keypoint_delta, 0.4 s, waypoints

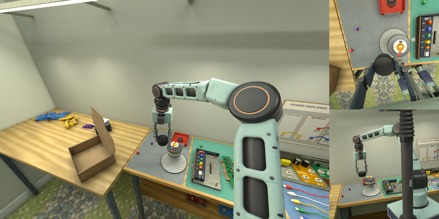R -11 459 522, 0 100 0, 99 0 -15, 57. Camera 672, 0 47 88, 100 0 0

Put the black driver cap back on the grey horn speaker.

R566512519511500486490499509
